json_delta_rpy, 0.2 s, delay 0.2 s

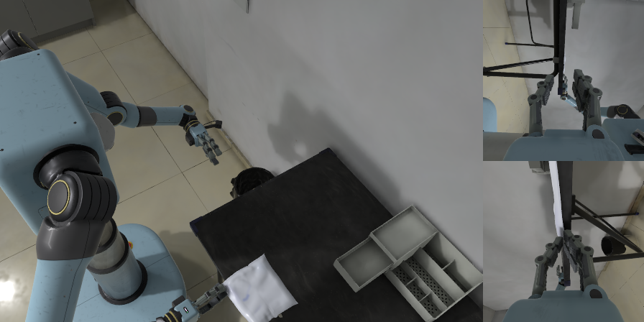R 245 -386 -1, 99 9 -10, -10 0 -100, 2. L 465 21 1, 0 -100 -2, 1 -2 100, 36. Camera 59 -737 1185, 33 48 -81, 84 -54 2

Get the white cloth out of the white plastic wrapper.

{"right": {"position": {"x": 7.5, "y": -1.8, "z": 10.7}, "rotation": {"roll": 3.6, "pitch": -0.3, "yaw": -1.0}, "grip": 0.00}}
